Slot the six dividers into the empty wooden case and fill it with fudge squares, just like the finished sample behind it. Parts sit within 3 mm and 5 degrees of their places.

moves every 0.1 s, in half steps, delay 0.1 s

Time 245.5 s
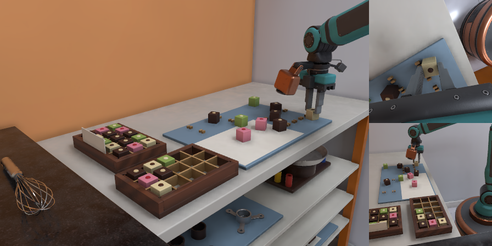C520 R605583504500600500542500409030

hold
hold
R501494498
R499486497
R499466497
R499442497
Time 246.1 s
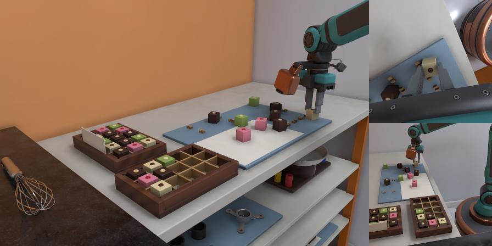C520 R605583505500600499542500409029

R492424490
R474422478502498501500
R445434459502494501500
R416454437500492500500
R397472423500490500500
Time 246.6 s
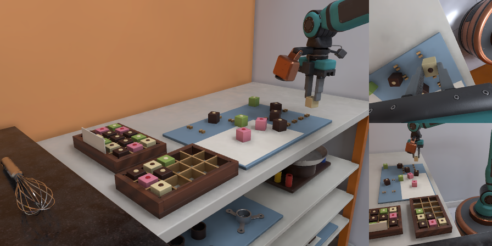C520 R602571502499600500543500410029

R386484414500490500500
R381492410500490500500
R380498409500490500500
R380498409499490502500
R380498409499490502500
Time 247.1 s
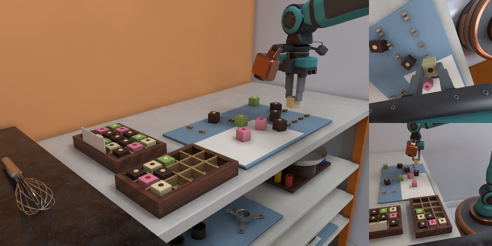C520 R580567487500600500549500413029

R380498409499490502500
R380498409499490502500
R380498409499492502500
R380498409499492502500
R379498410499490502500
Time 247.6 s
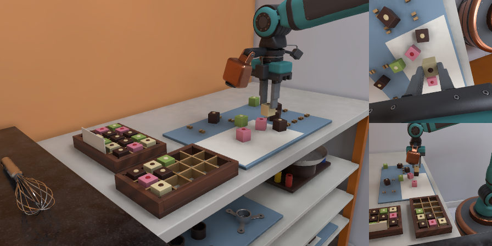C520 R557567470500600500555500416029

R379498410499490502500
R379498410499490502500
R381498410499490502500
R381500410499490502500
R380498409499490502500
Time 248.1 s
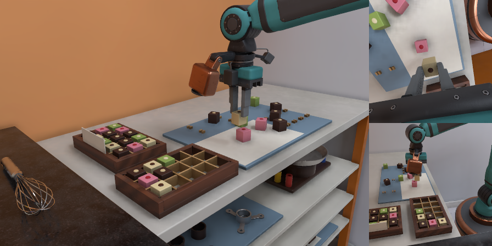C520 R533567453500600500560500420029

R380498409499490502500
R379498410499490502500
R382502412499490502500
R386510414499490502500
R401520424
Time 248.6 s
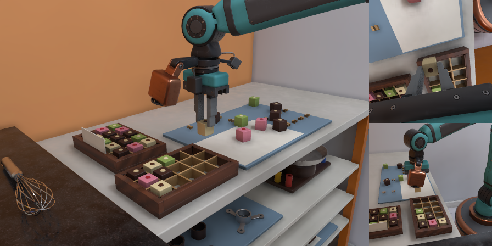C520 R509567436500600500565500424029

R425530442499494502500
R454530464
R476522481
hold
hold
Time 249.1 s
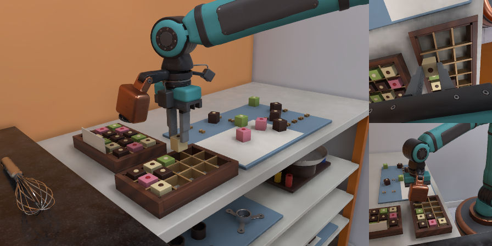C520 R495572425500600500568500427029

hold
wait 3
R506496501
hold
hold
hold
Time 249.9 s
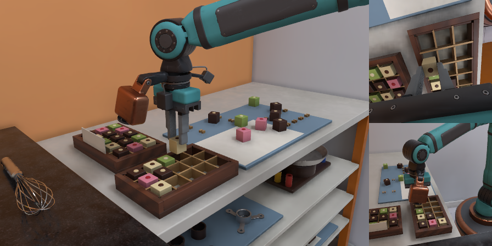C520 R494573425500600500568500427029

hold
R505496503
R507496504
hold
hold
R504498500
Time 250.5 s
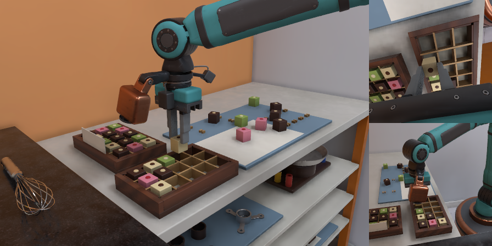C520 R495573426500600500568500427029

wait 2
R503516499
R503536499
R501554498
R501554498500502500500
R503540499
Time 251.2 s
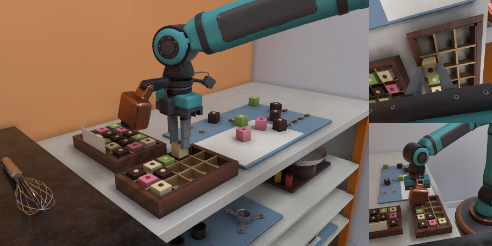C520 R495577426500600500568500427029

hold
R503506499
hold
hold
hold
R501498498500500500512
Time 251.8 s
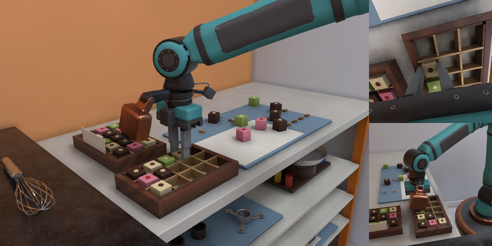C520 R495583426500600500568500426029

hold
hold
hold
R503494499
R503480499
R503464502
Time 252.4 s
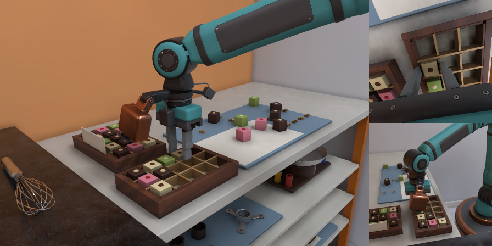C520 R495583426500600500568500426041

R509446517500496500500
R516438540500492500500
R528446572500488500500
R537460598500486500500
R544478619502484501500
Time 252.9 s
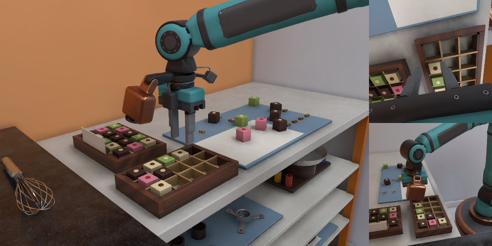C520 R498573432500600500571500429041

R546488627502482501500
R547494630502482501500
R548496632501482498500
R548498632501482498500
R548498632501482498500
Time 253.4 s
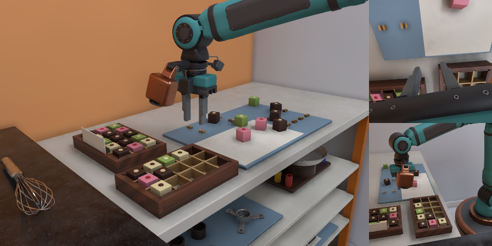C520 R506572457500600500579500438041

R548496632502482501500
R549498631502482501500
R548498632502482501500
R547500630501482498500
R546508627501484498500
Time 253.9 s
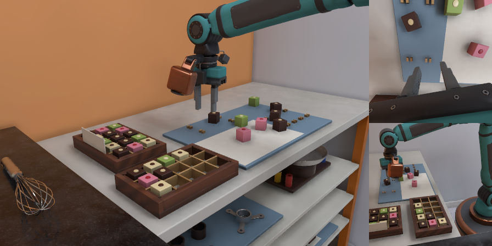C520 R515572483499600500586500448041

R543516616501484498500
R535528590
R525534561502492501500
R513528533
hold
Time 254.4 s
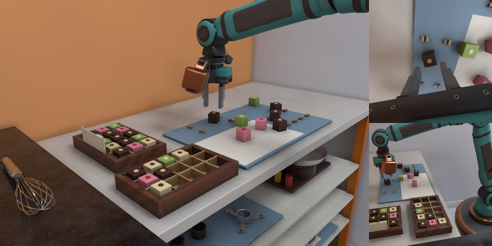C520 R522577502500600499590500456041

hold
hold
hold
R503508499500502500500
R504518498
R504528498
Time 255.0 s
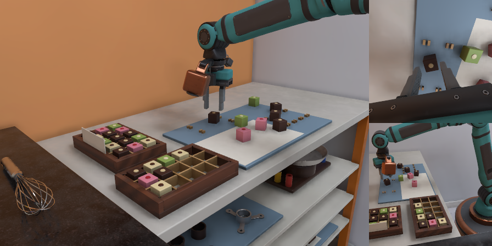C520 R523578503500600500590500456041

R502528497
R501520498
hold
hold
hold
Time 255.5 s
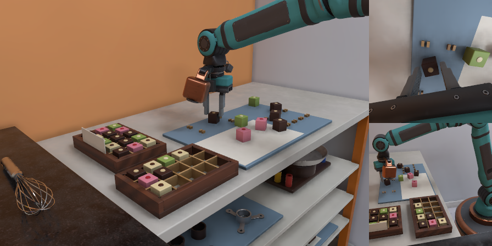C520 R523583503500600500590500456041

hold
R503498499500500500497
R503498499500500500496
R503498499500500500497
hold
R503496499500500500497
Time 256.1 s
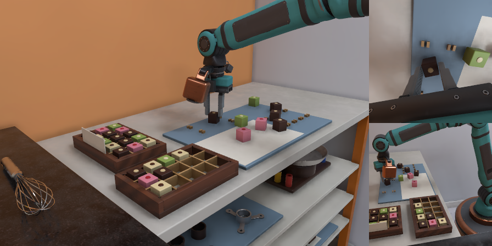C520 R523583503500600500590500456035

hold
R503496499500500500497
hold
hold
R501498498500500500497
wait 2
R503494499
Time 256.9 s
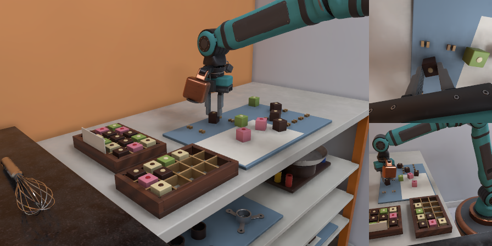C520 R523583503500600500590500456029

R503486499
R503466499
R503440499
R499424490500502500500
R494420471500506500500
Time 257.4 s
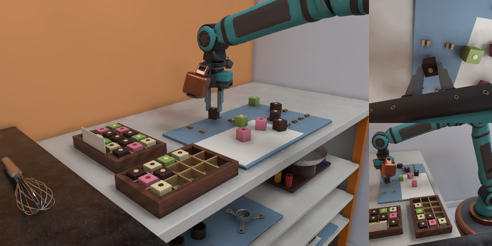C520 R523578503500600500590500456029

R484432440500510500500
R477452408500514500500
R469470382500518500500
R467484370500520500500
R466492364500520500500
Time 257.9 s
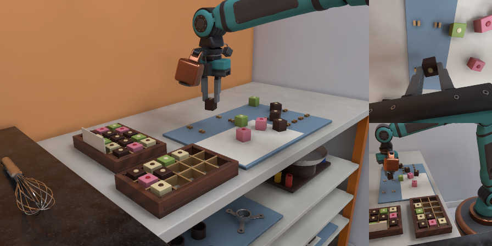C520 R518568489500600500586500448029

R466496364499520502500
R466496364499520502500
R464496363499520502500
R464498363499520502500
R464498363499520502500
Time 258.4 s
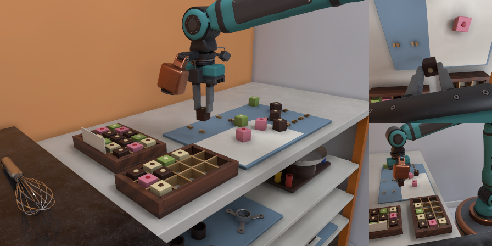C520 R511567462500600500578500437029

R467502367500520500500
R469508371500518500500
R472518389500516500500
R480528416
R488528449
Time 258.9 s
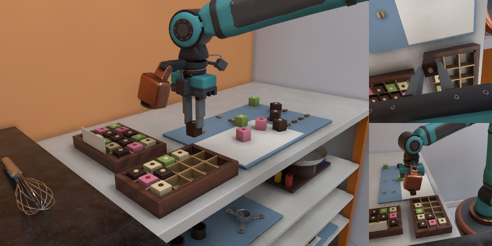C520 R504569438500600501569500428029

R496520475
R500508488
hold
R501498498499500502500
R503498499
hold
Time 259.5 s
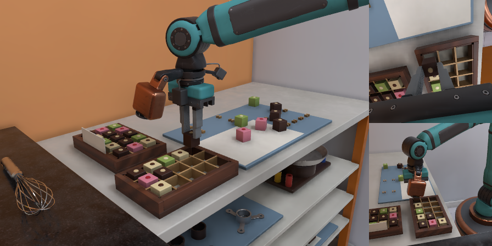C520 R503573433500600500568500427029

R503508499
R503526499
R503544499
R503554499
R503546499
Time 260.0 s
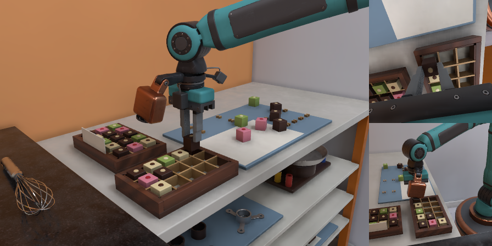C520 R503576433500600500568500427029

R503530499
hold
hold
hold
hold
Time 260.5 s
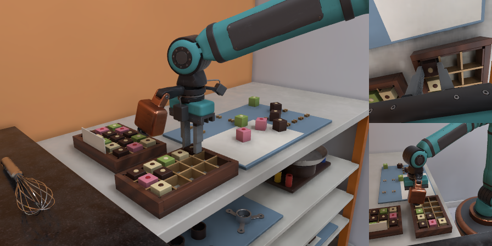C520 R503583433500600500568500427029

R501498498500500500512
hold
hold
hold
R503488499
R503472499
